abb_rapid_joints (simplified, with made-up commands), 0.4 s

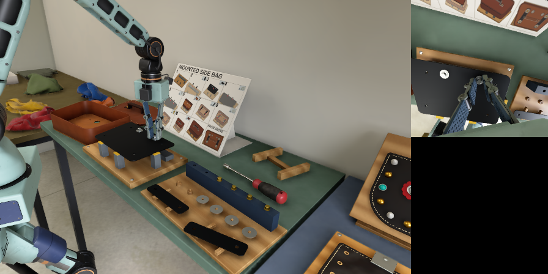R joints -8 21 11 109 -5 51 -26, 458 139 96, 0 0 -100, 75 -67 0, 20. Torso joints 320. Base. Camera 276 -727 477, 36 84 -41, 92 -39 2
MoveAbsJ [-8.3,20.6,11.5,108.9,-4.9,51.0,-26.2], v10, fine, tool0;
g_MoveTo 19.7;
Set_torso [319.7];
Set_base [0.0,0.0,0.0];

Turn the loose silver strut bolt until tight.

MoveAbsJ [0.1,21.3,21.4,109.1,-9.2,51.1,-72.3], v100, fine, tool0;
Set_base [0.0,-0.2,0.0];
